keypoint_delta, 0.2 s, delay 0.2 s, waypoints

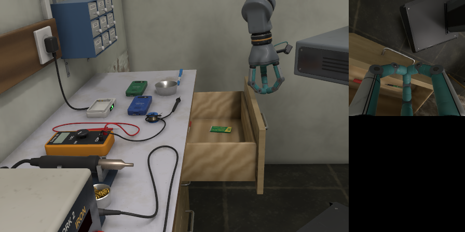R 257 372 1012, 10 99 -9, -16 -7 -99, 0, tips 0 -8 134, 7 4 135, -6 3 135. Camera 552, -3 39 92, 100 7 0

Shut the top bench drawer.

R526523511510498490506498490t500503497i494497496m506497496
